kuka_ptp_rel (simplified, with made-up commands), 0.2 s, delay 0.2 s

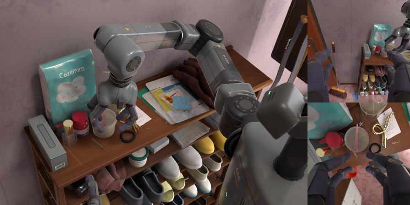R joints 89 89 -64 124 -82 106 30, 432 -320 111, 13 -4 -99, -98 -12 -12, 41, tips 22 -31 176, 22 30 176, -22 30 175, -22 -30 176. L joints 33 44 -13 121 -89 62 -107, 560 14 220, 41 -86 -30, -90 -44 5, 151, tips 22 88 176, 22 -88 176, -22 -88 176, -22 88 176. Torso joints 652. Camera 458 439 974, -14 -69 -71, -99 11 9

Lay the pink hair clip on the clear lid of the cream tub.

R: PTP_REL {A1 2.25, A2 5.54, A3 2.50, A4 7.13, A5 0.43, A6 -2.73, A7 1.52}
R: GRIP(42.3)
L: PTP_REL {A1 0.04, A2 -0.03, A3 -0.06, A4 -0.07, A5 -0.02, A6 0.00, A7 -0.03}
